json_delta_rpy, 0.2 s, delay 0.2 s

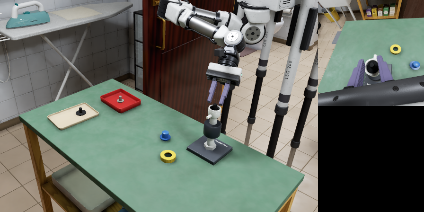R 667 205 206, 67 32 -67, 43 -90 0, 28. Base. Camera 1399 798 732, -55 -66 -51, -78 63 2

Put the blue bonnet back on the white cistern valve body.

{"arm": {"position": {"x": 19.0, "y": -40.1, "z": 3.5}, "rotation": {"roll": 0.0, "pitch": 0.1, "yaw": -2.6}, "grip": 0.46}}
